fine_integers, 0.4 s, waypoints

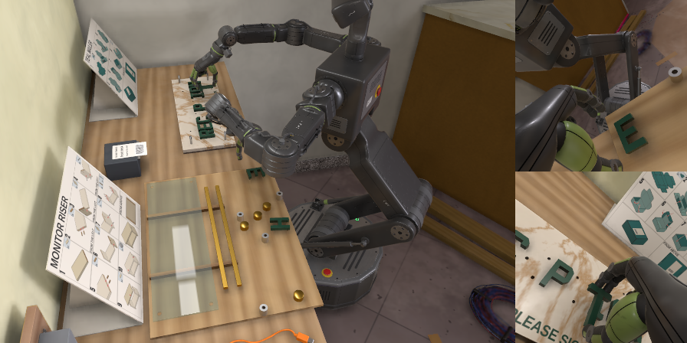R 611 61 90, -1 0 -100, 72 69 -1, 52, tips 15 13 124, 24 79 126, 7 80 125, -10 43 56, -22 42 51. L 200 364 91, 0 0 -100, 71 71 0, 70, tips 15 -5 125, 24 -89 125, 6 -89 125, -10 -40 66, -21 -39 59. Base. Camera -381 1338 984, 38 -66 -65, -86 -51 1
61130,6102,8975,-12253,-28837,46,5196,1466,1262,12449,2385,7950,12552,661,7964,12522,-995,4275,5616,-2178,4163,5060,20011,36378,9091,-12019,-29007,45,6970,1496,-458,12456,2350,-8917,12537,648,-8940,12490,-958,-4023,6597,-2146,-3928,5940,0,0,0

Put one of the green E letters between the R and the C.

62469,9822,6155,-12326,-28876,-33,3713,1716,4257,11846,2281,6348,12350,551,6463,12198,-1018,4219,5589,-2140,4163,5052,18114,37263,9003,-12003,-28958,87,7013,1505,-427,12455,2347,-8936,12536,645,-8958,12491,-963,-4023,6579,-2124,-3924,5914,-6,-13,-4
